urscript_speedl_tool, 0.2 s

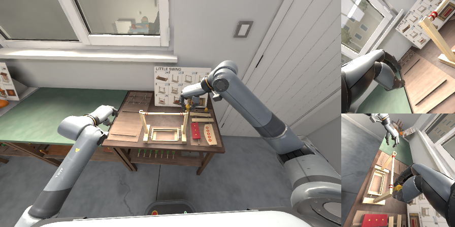R 81 387 391, -2 100 2, -93 -3 36, 12, tips 17 30 123, 24 57 124, 6 59 125, -14 43 56. L -310 473 391, -10 92 37, -22 34 -91, 30, tips 17 -23 124, 26 -70 125, 6 -70 125, -13 -40 66. Base. Camera 1417, 0 74 67, 100 0 0

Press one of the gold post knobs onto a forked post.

speedl(in_tool([-0.002, 0.006, 0.017, 0.00, 0.00, 0.00]), a=5) # right
rq_move(255) # right
set_thumb([0.000, 0.000, 0.000]) # right
set_index([0.000, 0.000, 0.000]) # right
set_middle([0.000, 0.000, 0.000]) # right
set_ring([0.000, 0.000, 0.000]) # right
speedl(in_tool([0.000, 0.000, 0.000, 0.00, 0.00, 0.00]), a=5) # left
rq_move(175) # left
set_thumb([0.000, 0.000, 0.000]) # left
set_index([0.000, 0.000, 0.000]) # left
set_middle([0.000, 0.000, 0.000]) # left
set_ring([0.000, 0.000, 0.000]) # left
set_base([0.000, 0.000, 0.00])
